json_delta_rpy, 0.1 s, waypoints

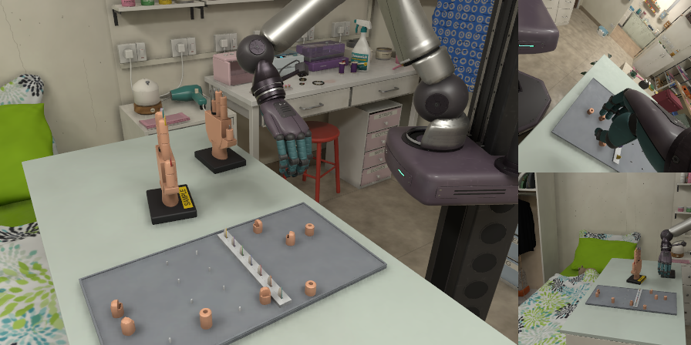R 411 147 140, 0 1 -100, -53 85 1, 25, tips 15 27 124, 21 67 125, 4 67 125, -13 68 122, -27 70 109. Base. Camera 503 921 528, -3 -89 -46, -100 3 0

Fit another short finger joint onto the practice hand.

{"arm": {"position": {"x": -32.9, "y": 59.0, "z": -73.0}, "rotation": {"roll": -0.4, "pitch": 0.6, "yaw": 13.0}, "grip": 0.27, "thumb": {"thumb_x": 0.0, "thumb_y": 0.1, "thumb_z": 0.0}, "index": {"index_x": 0.0, "index_y": -0.1, "index_z": 0.0}, "middle": {"middle_x": 0.0, "middle_y": 0.2, "middle_z": -0.2}, "ring": {"ring_x": 0.0, "ring_y": 0.1, "ring_z": 0.0}, "little": {"little_x": 0.1, "little_y": 0.1, "little_z": -0.2}}, "base": {"forward": -0.2, "left": 0.0, "turn_left": 0.0}}
